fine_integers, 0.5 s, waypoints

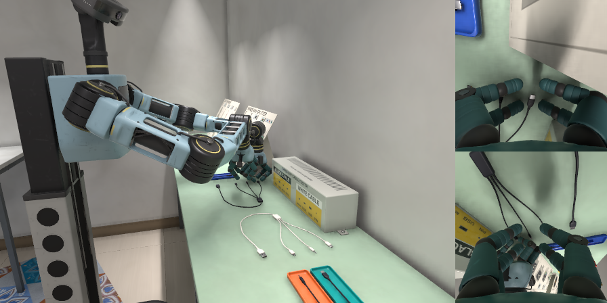R 507 59 74, 15 40 -91, -94 35 0, 26, tips 19 -21 131, 19 21 131, -19 21 131, -19 -21 131. L 586 158 -4, 0 0 -100, 99 16 0, 20, tips 19 18 109, 19 -18 109, -19 -18 109, -19 18 109. Base. Camera 235 -965 430, 20 95 -25, 98 -21 -3
50670,5867,7416,-15736,22722,3498,2563,1858,-2086,13101,1857,2098,13109,-1857,2108,13107,-1857,-2084,13067,58616,15806,-425,-20323,-23893,31,1978,1857,1797,10910,1857,-1802,10854,-1857,-1805,10855,-1857,1812,10945,0,0,0

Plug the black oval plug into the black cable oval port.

50677,5859,7395,-15736,22722,3498,1243,1858,-1799,13062,1857,1774,13106,-1857,1783,13105,-1857,-1839,13111,58609,15809,-423,-20324,-23895,28,232,1857,819,10911,1857,-943,10926,-1857,-946,10926,-1857,877,10944,-2,-7,0
